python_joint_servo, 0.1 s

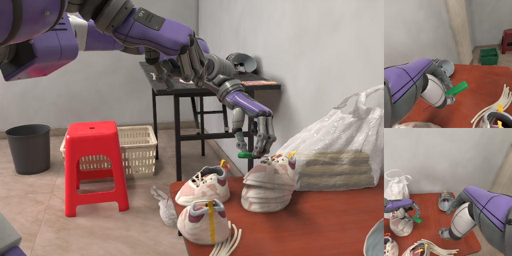R joints 131 8 -78 107 -126 72 -85, 487 207 346, -2 48 -87, 96 25 12, 21, tips 15 22 124, 16 72 125, 6 43 75, -10 40 66. L joints -30 87 52 103 104 -25 0, 528 401 173, 19 -33 -92, -98 3 -21, 12, tips 15 -33 124, 24 -60 125, 6 -60 125, -10 -42 56. Torso joints 237. Camera 822 -277 444, -53 80 -29, 84 55 0
right.servo_j([2.283, 0.143, -1.360, 1.863, -2.200, 1.254, -1.476])
right.gripper.move(0.021)
right.move_thumb(0.015, 0.022, 0.124)
right.move_index(0.016, 0.072, 0.125)
right.move_middle(0.006, 0.043, 0.075)
right.move_ring(-0.010, 0.040, 0.066)
left.servo_j([-0.518, 1.510, 0.913, 1.801, 1.813, -0.433, 0.006])
left.gripper.move(0.012)
left.move_thumb(0.015, -0.033, 0.124)
left.move_index(0.024, -0.060, 0.125)
left.move_middle(0.006, -0.060, 0.125)
left.move_ring(-0.010, -0.042, 0.056)
torso.move(0.237)

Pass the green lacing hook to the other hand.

right.servo_j([2.217, 0.132, -1.346, 1.852, -2.276, 1.120, -1.480])
right.gripper.move(0.015)
right.move_thumb(0.015, 0.026, 0.123)
right.move_index(0.016, 0.066, 0.124)
right.move_middle(0.006, 0.043, 0.074)
left.servo_j([-0.475, 1.381, 0.943, 1.878, 1.884, -0.439, 0.012])
left.gripper.move(0.000)
left.move_thumb(0.017, -0.048, 0.119)
left.move_index(0.022, -0.051, 0.122)
left.move_middle(0.006, -0.053, 0.122)
left.move_ring(-0.010, -0.041, 0.056)
